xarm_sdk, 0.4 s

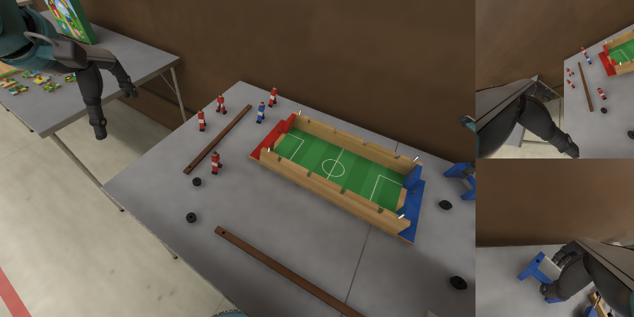R 558 -637 61, 0 0 -100, 11 -99 0, 43, tips 15 18 124, 21 75 125, 4 76 125. L 448 244 318, -3 0 -100, -100 0 3, 96, tips 15 12 123, 21 -106 124, 4 -106 125. Base. Camera 160 6 557, 63 5 -77, 8 -100 0
right.set_servo_cartesian([558.0, -636.8, 60.8, 179.9, 0.0, 6.5])
right.set_gripper_position(378)
right.move_thumb(15.5, 17.7, 124.0)
right.move_index(21.4, 75.2, 125.1)
right.move_middle(3.8, 75.5, 125.0)
left.set_servo_cartesian([447.7, 244.3, 318.4, 178.5, 0.0, -90.0])
left.set_gripper_position(850)
left.move_thumb(15.2, 12.0, 123.1)
left.move_index(21.2, -105.7, 124.2)
left.move_middle(4.1, -106.2, 125.3)
base.move(0.0, 0.0, 0.0)

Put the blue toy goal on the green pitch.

right.set_servo_cartesian([532.8, -589.9, 106.4, 179.9, -0.1, -3.7])
right.set_gripper_position(244)
right.move_thumb(16.3, 37.1, 120.2)
right.move_index(21.1, 62.2, 122.2)
right.move_middle(3.9, 67.5, 123.1)
left.set_servo_cartesian([447.6, 244.5, 318.7, 178.5, 0.0, -90.0])
base.move(-0.1, 0.2, 0.0)
